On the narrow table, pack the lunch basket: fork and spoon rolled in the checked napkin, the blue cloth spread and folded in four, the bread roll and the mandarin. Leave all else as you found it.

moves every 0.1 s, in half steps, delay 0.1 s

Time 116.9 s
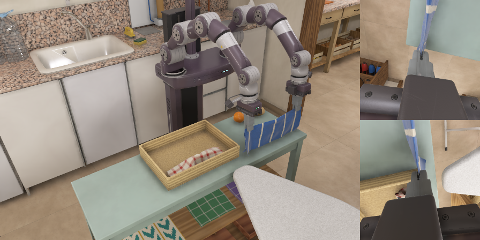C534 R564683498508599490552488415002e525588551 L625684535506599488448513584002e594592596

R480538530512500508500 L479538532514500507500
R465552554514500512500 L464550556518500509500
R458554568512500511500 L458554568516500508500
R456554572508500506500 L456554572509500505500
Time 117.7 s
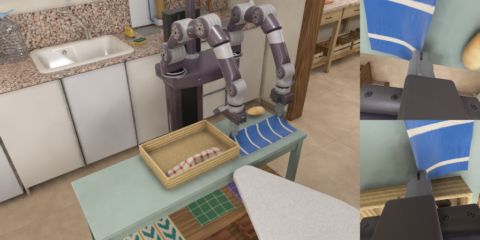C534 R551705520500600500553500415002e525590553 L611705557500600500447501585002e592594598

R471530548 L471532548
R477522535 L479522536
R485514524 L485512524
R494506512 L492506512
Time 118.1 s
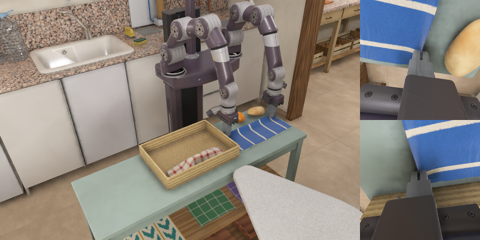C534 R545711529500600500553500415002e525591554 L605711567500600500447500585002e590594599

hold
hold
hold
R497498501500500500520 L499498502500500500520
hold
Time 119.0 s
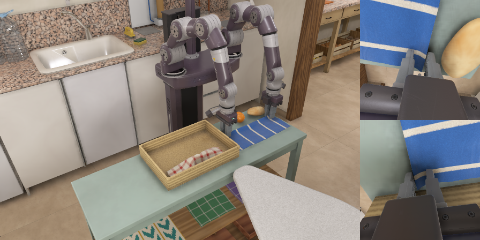C534 R545712530500600500553500415022e525591554 L605712567500600500447500585022e590594599

R497462510500502500500 L494460511
R505448512499512502500 L497438519500496500500
R518444509499526502500 L502424526502490501500
R536458509500546500500 L508428540502484501500
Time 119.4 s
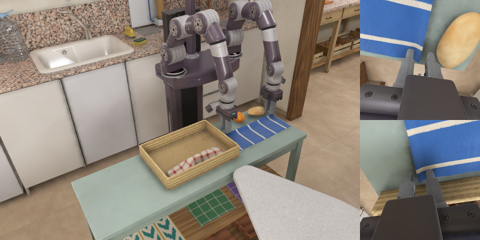C534 R545705531500600500549500413022e523586558 L604703569500600500446501584022e588588604

R552478509500560500500 L513438554502478501500
R558490510500566500500 L515446562502474501500
R558492510500568500500 L516452565501472498500
R554498512500570500500 L516460569501470498500
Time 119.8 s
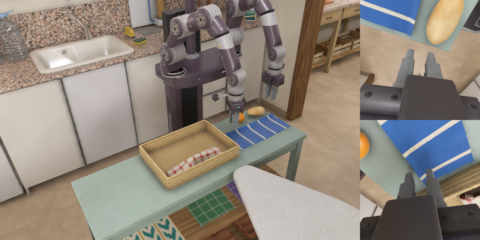C534 R557698533499600500503500400022e529584562 L608688581500600500432500573022e586574620

R554500512500570500500 L519470573502466501500
R555502511499568497500 L520474574502466501500
R555504511499568497500 L520476574503466499500
R553504511500570500500 L520476574503466499500
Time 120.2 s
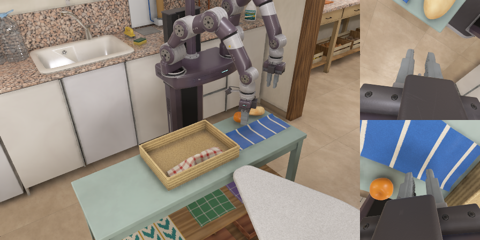C534 R570699535500600500452500413022e535589564 L612681597500600499416501554022e585568631

R551502511500566500500e516516504 L520476571502466501500e500476536
R543502509498554499500e512514504 L515480557502472501500e503476524
R530502507498538499500 L510486541503482499500
R514500503501520498500 L504492522503490499500
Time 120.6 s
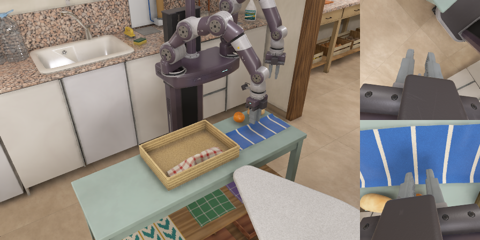C534 R581700537499600500418499443022e540593566 L617677611500600499406500534022e584564638

R502498501501506498500
hold
hold
hold
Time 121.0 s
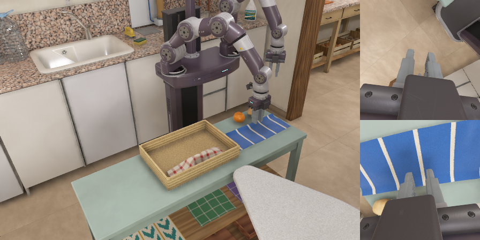C534 R582700538500600500415500447022e541593566 L617676612500600500405500531022e584564638

hold
R498504499500500500538
R498512499
R498522499
R500530500
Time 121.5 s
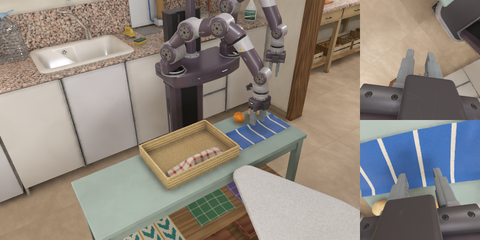C534 R582702537500600500415500447060e541595565 L617676612500600500405500531022e584564638

R501536498
R501540498
R498538499
R497532501
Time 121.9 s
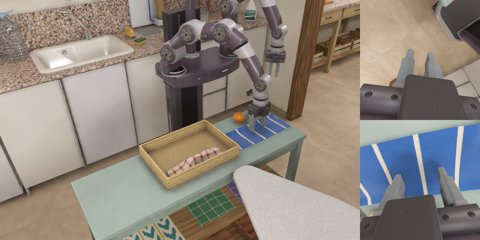C534 R582709537499600500415500447060e543600564 L617676612500600500405500531022e584564638

R497524501
R499514502
hold
hold
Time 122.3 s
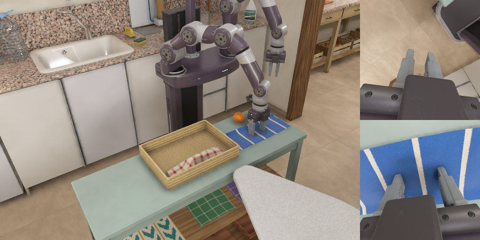C534 R582715537500600500415500447060e545604563 L617676612500600500405500531022e584564638

hold
hold
R497504501
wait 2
R497504501500500500490
R497504501500500500490
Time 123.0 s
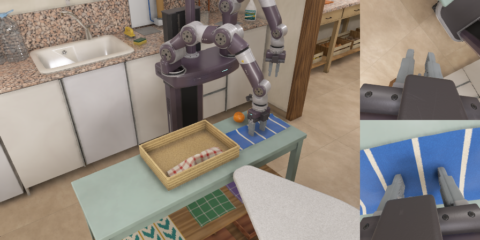C534 R582715537500600500415500447060e545604563 L617676612500600500405500531022e584564638

R496504503500500500490
R496504503500500500490
R496504503500500500490
R496504503500500500490
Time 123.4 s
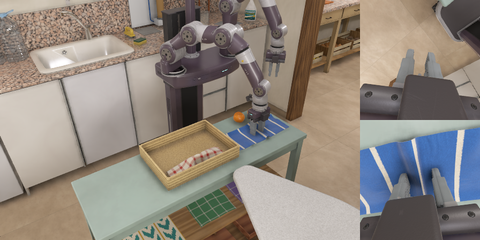C534 R583715537500600500415500447041e545604563 L617676612500600500405500531022e584564638

R496504503500500500490
R496504503500500500490
R496504503500500500490
R497504501502500501490
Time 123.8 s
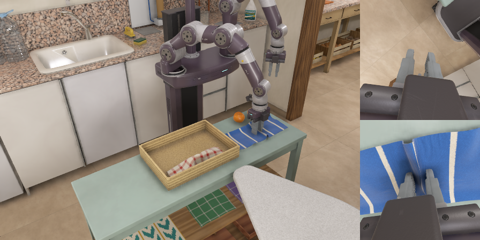C534 R583715537501600499415500447022e545604563 L617676612500600500405500531022e584564638

R496504500502500501490
R496504500500500500494
R496504503500500500494
hold
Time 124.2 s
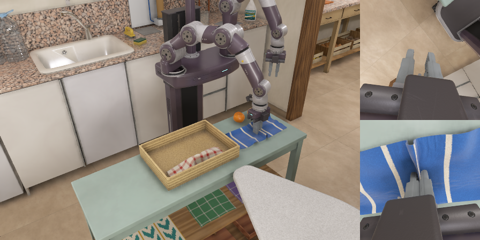C534 R583715537501600500415500447003e545604563 L617676612500600500405500531022e584564638

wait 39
R495502502
R495500502
R496498503
hold
hold
hold
hold
R496486500
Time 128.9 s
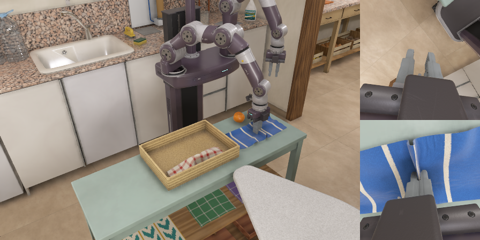C534 R582715537500600500415500447003e545604563 L617676612500600500405500531022e584564638

R496470500
R495446502
R493428501
R486416502
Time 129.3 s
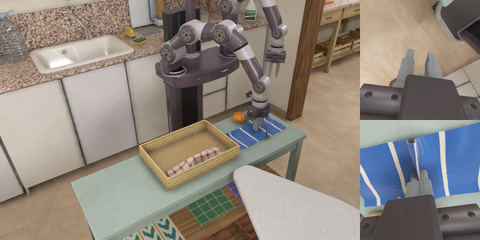C534 R582708537501600500415500447003e543599564 L617676612500600500405500531022e584564638

R478410500
R470406498
R463406497
R455410495
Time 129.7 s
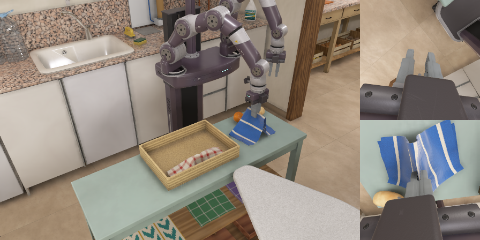C534 R577686537501600500415501447003e532581569 L617676612500600500405500531022e584564638

R445418497
R429438497
R416458497
R403476497
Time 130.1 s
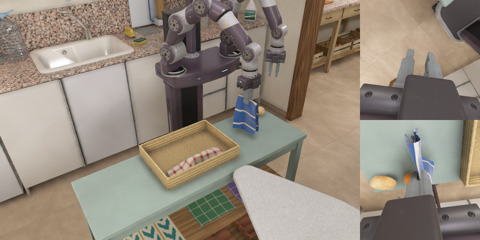C534 R564671535501600500415501447003e519570573 L617676612500600500405500531022e584564638

R396488496
R396500487
R401510478
R407520466
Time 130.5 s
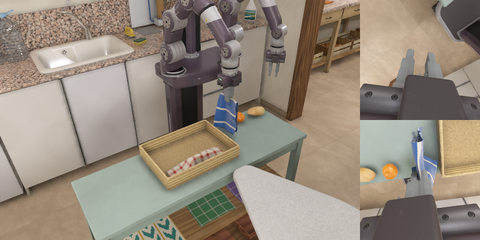C534 R542669533501600500415501447003e507565574 L617676612500600500405500531022e584564638

R414530458
R419540456501500498500
R427548458503500495500
R433554461505500494500
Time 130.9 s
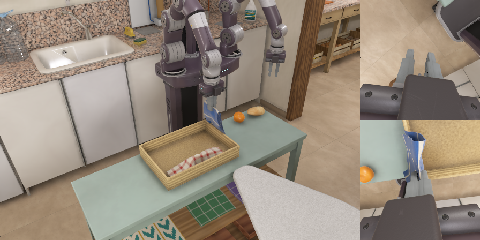C534 R526675525502600501415502447003e503567568 L617676612500600500405500531022e584564638

R438558463505500491500
R441560465506500488500
R444560464507500486500
R447560468509500482500
